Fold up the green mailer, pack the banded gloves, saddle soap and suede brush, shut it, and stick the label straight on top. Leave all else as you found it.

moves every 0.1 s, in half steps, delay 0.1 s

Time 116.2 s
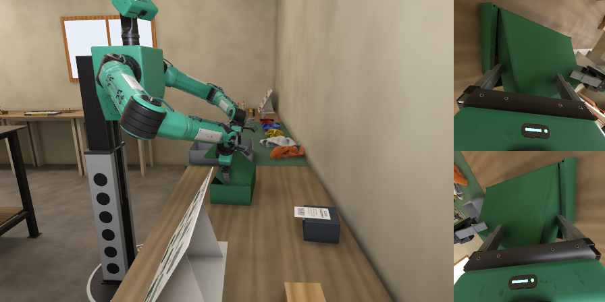C516 R500606552510580559483560422110e443530448 L507606595493578438495438422110e478546714

R479442496455500487500 L497510508
R471424508449506487500 L495514504497496499500
R453428538445510484500 L498516501
R438446568447510477500 L498518501
R435474587453506477500e641518635
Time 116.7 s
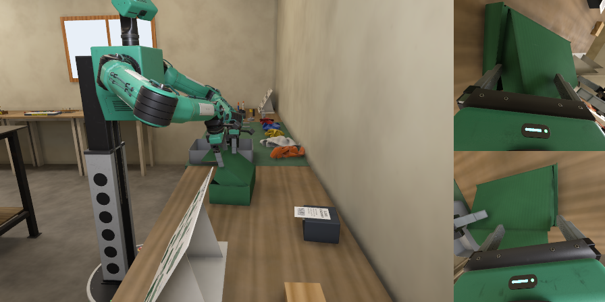C516 R491591557523596519486522403110e462525460 L507609596499576435498435424110e475548716

R438500590462504482500e625544658
R459506561476502489500e572546617
R482502525
hold
hold
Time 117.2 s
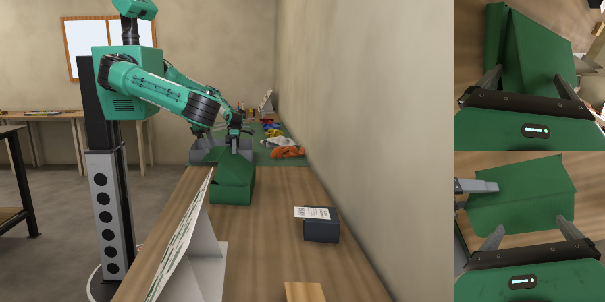C516 R480590572534594495485500401110e479533483 L507609596498576435498435424109e476548715

R497498499
R498498501
hold
R497500499
hold
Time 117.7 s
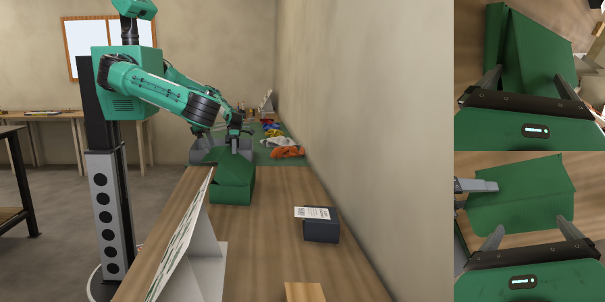C516 R480590572534594495485500401110e479533483 L507609596499576435498435424109e475548715

hold
R488526507500502500500 L493512503500514500500
R479554511500506500500 L489510505500526500500
R490560507 L490510502497520499500
R509554501e492520501 L494510501
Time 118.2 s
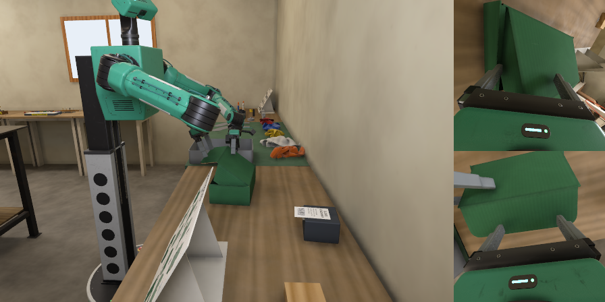C516 R477598573534594494483500401110e478540486 L506609596491576436490436424109e476547715

R522548495
R530544494 L495510498500502500500
R534540492 L495510498502504499500
R534536492 L495512498504504500500
R524532494 L491516495513510499500
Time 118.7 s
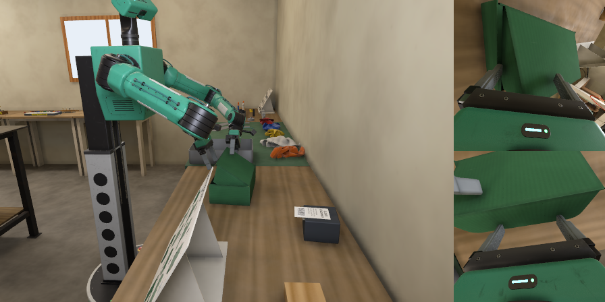C516 R483609572534594495483500401110e476542484 L506609597491577437488436424109e477547714

R509526496 L488520492523516497500
R499520498 L488522492526516495500e536486458
R496514500e503504507 L488522492525514493500e534486457
R492512501 L489524494525512492500e531490456
R488508503 L489522494525512492500
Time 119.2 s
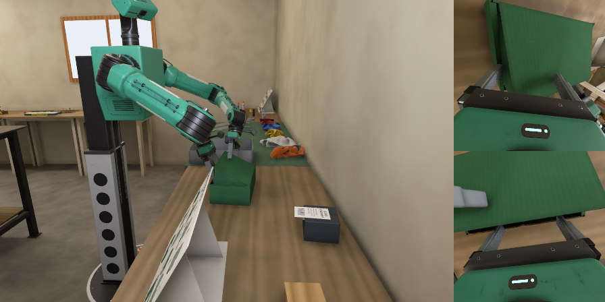C516 R485616572534594495483500401110e475545484 L504612595488589457476455414109e486542704

R467494505 L489520494525512493500
R449478502 L487514495529506492500
R453474472 L478508499539486490500
R468478435499500498500e472474440 L470504502545470489500
R477482416e460460423 L478506501541478489500
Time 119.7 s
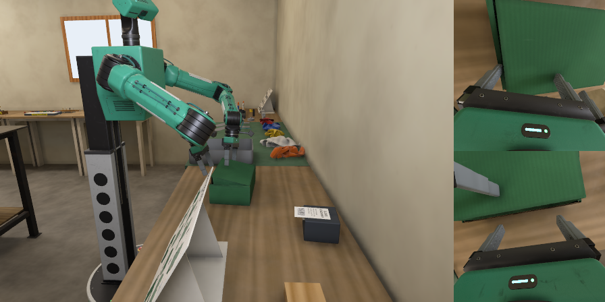C516 R477614570534594494483500401110e473546483 L502615595494598482473481406110e492540693

R479482415499500498500e451460417 L489512500534492492500
R480484417e444460420 L496516502524498494500
R480484419498500496500 L499516503515500495500
R480482419 L499510503508500499500
R481484425 L499506503
